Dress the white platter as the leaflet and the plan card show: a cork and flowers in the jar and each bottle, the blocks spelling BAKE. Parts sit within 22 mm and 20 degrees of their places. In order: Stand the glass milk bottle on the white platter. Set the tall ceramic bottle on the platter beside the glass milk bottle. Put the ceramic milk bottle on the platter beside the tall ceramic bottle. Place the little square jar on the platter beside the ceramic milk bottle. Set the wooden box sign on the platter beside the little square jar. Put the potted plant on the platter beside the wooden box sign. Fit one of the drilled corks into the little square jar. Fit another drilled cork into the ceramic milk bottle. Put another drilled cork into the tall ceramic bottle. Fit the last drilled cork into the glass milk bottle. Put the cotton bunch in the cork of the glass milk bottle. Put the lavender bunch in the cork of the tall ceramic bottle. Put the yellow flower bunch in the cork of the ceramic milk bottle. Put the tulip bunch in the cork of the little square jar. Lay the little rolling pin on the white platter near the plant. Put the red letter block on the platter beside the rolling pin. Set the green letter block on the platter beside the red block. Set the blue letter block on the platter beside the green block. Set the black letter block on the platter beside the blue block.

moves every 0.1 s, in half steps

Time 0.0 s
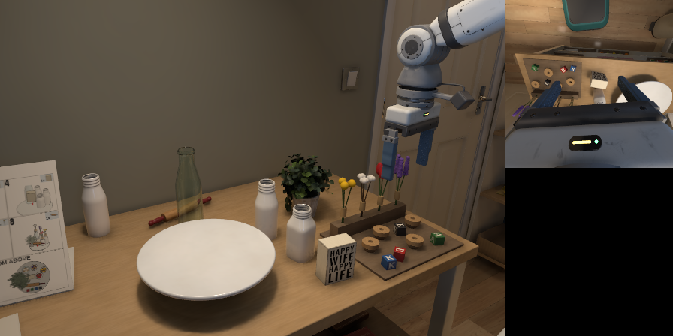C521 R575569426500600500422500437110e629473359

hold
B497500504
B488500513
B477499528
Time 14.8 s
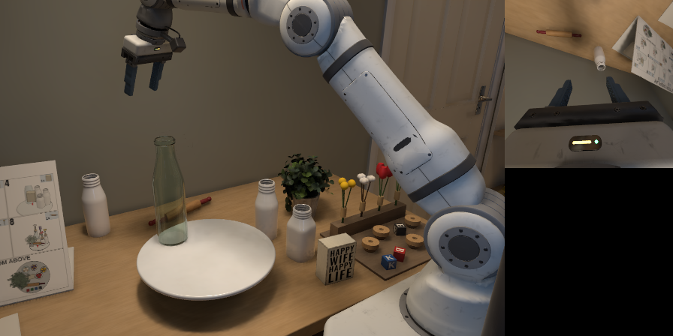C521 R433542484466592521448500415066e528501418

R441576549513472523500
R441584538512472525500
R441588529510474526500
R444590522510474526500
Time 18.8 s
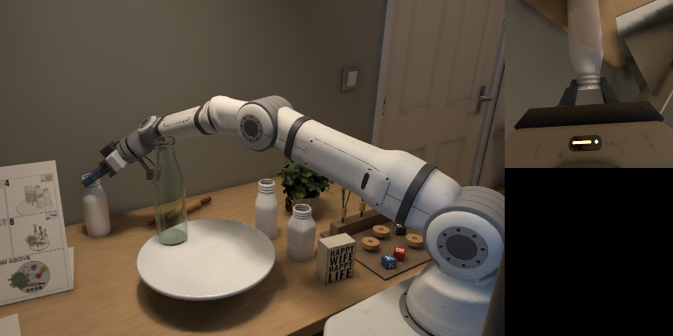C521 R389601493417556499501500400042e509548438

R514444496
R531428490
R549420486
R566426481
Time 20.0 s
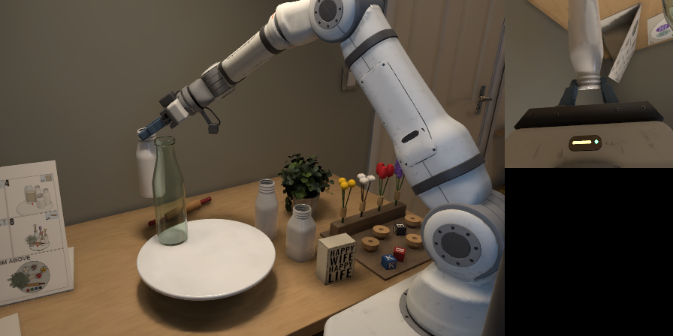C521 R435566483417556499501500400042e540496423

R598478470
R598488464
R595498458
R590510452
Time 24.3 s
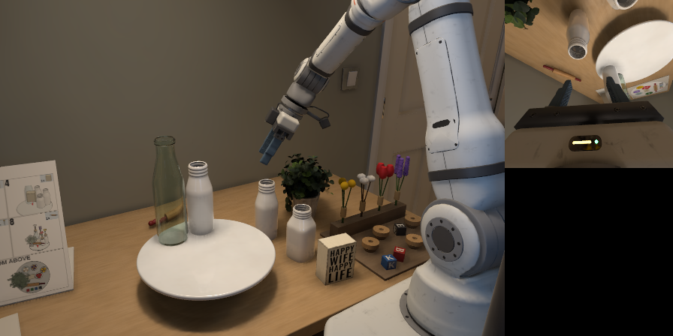C521 R509585485453588499502500400066e568482413

R540574539502500471500
R518562520501500478500
R505536506
R501514502
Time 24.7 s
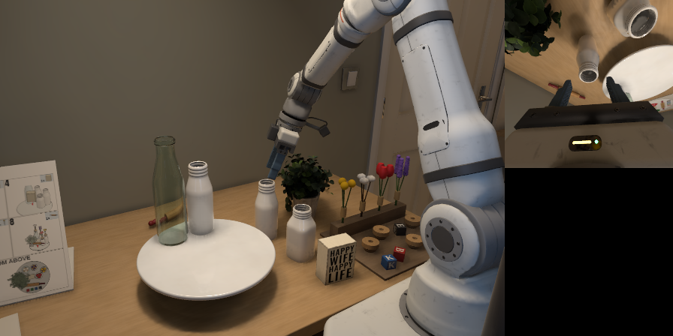C521 R512596489465594499502500400066e564486421

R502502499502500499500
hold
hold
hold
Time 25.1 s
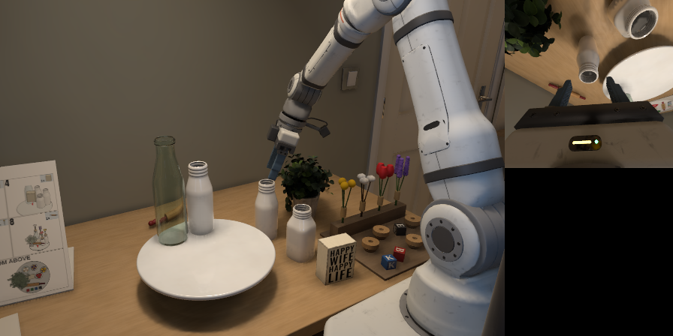C521 R513596489466594500502500400066e564486421

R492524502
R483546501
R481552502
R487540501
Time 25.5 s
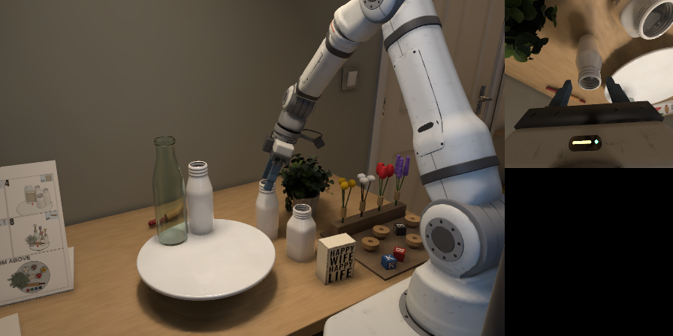C521 R509604489466594500502500400066e561489425

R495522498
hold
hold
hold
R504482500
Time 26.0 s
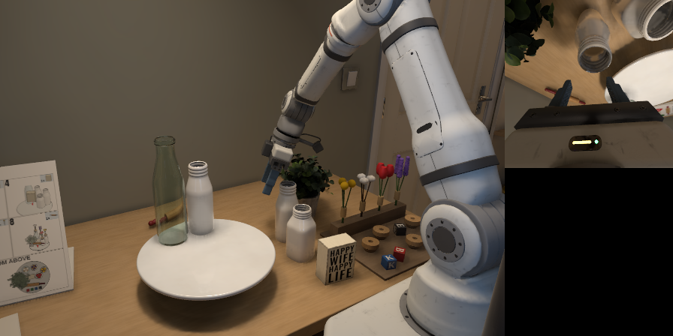C521 R509606489466594500502500400066e560490427

R509464500
R515452500499500503500
R522450499500500504500
R536458497
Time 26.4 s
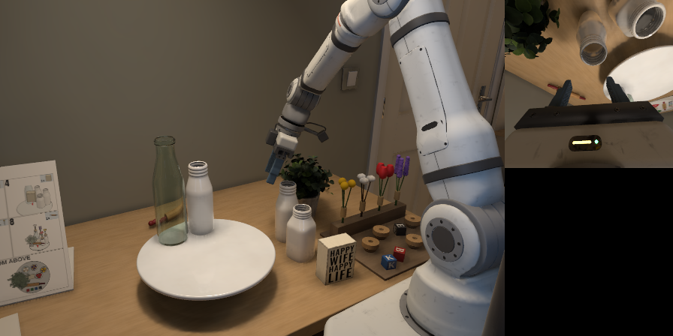C521 R512597489464593500502500400066e564486422

R549470493
R542494491499500498500
R525516493497500495500
hold
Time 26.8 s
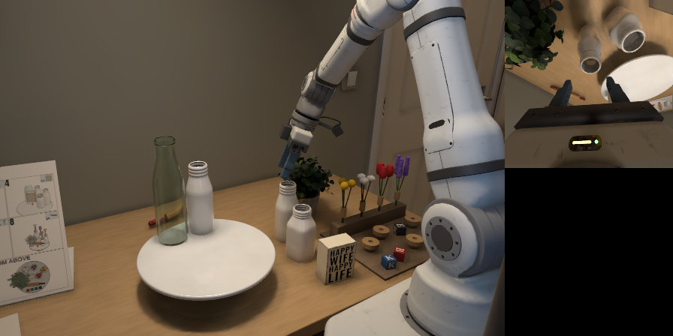C521 R520595488465594499502500400066e568484419

R502506499
R502500499502500499500
hold
hold
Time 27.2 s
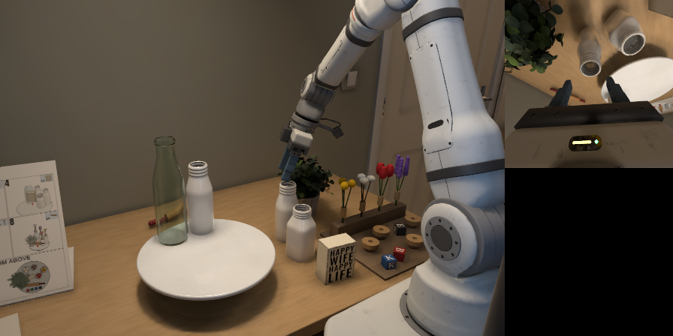C521 R521596488466594500502500400066e568484420

hold
hold
R514490496
R526484495499500498500
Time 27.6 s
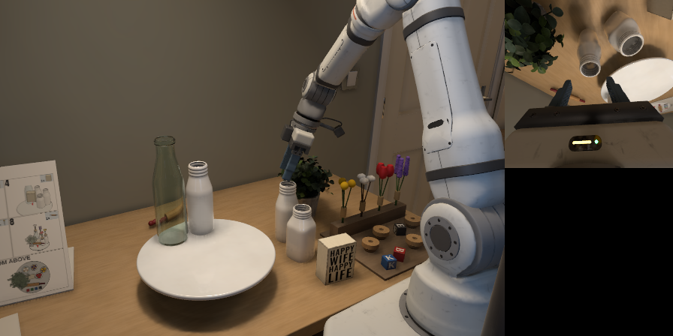C521 R522595487466594500502500400066e568484419

R526494495
R514512498500502500500
R504514500
R502506499
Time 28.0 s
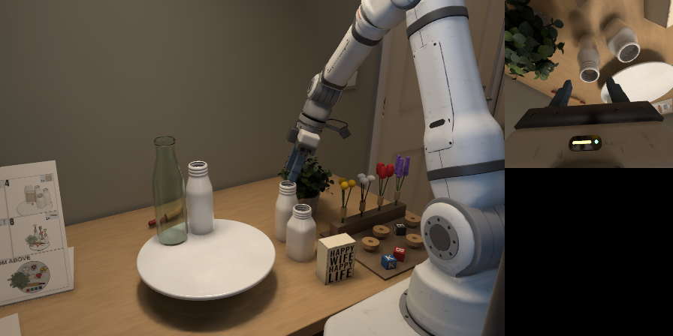C521 R525596487466594500501500400066e570483418

hold
hold
hold
R496524500
R490546498501498502500
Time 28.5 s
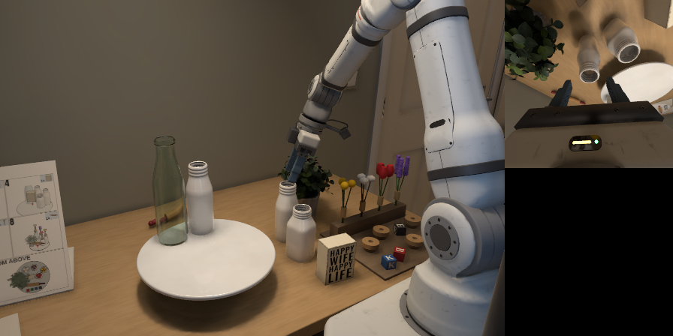C521 R525598486466594500501500400066e569484419

R488550499
R491538500500500500500
R497522499
R500508500
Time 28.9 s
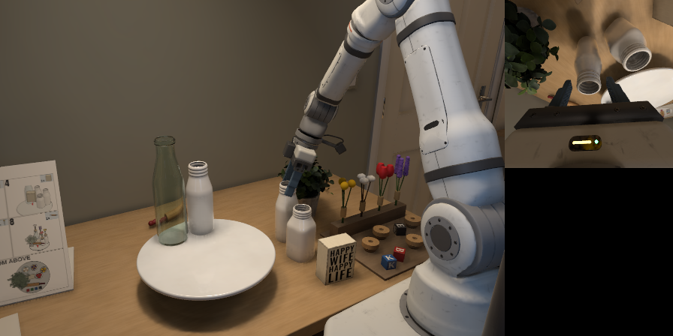C521 R523607486466594500502500400066e567487424

hold
hold
hold
R500500500500500500469
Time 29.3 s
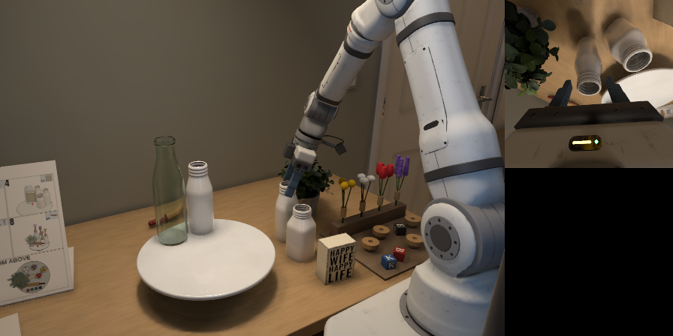C521 R523607486466594500501500400066e567487424

hold
hold
hold
hold
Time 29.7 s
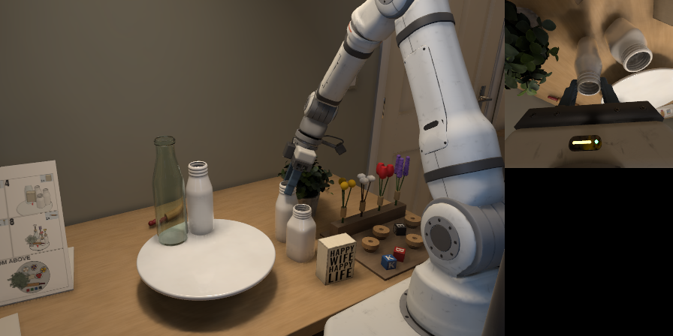C521 R523607486466594500501500400042e567487424

hold
R500496500
R499480498500500500492
R497458499
R494442496
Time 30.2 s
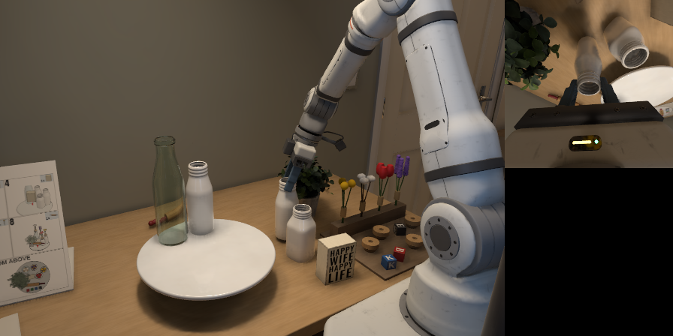C521 R523603486466594499501500400042e568486422

R489432494
R474426488
R462422480
R449426471
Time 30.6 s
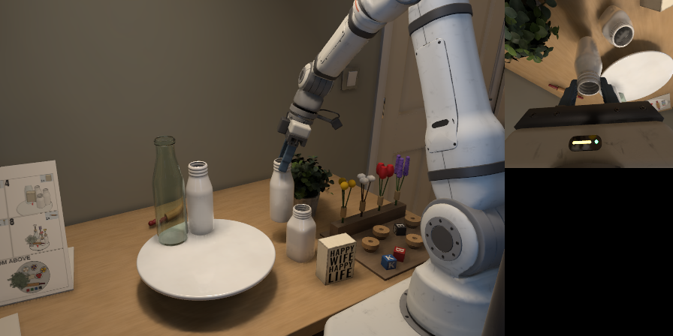C521 R518587484466594499501500400042e569481413

R439436462
R432450452
R430462444
R435480435
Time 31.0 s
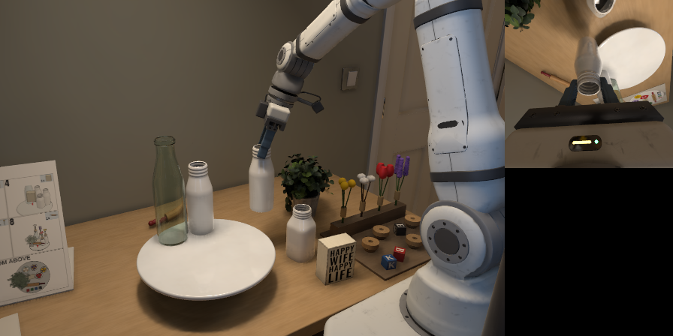C521 R504576474466594500501500400042e567479404

R443498434
R457514449
R471524471
R486520489
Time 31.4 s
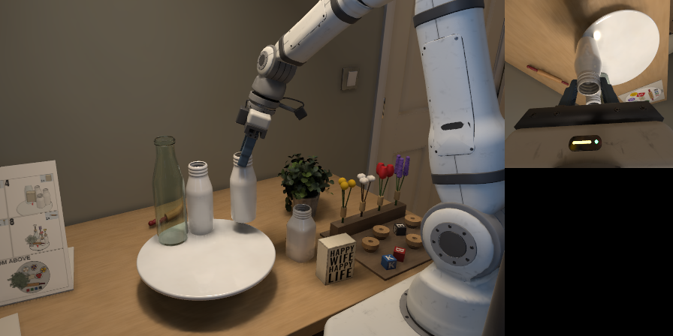C521 R494579463466594500501500400042e565478401

hold
hold
hold
R493510499
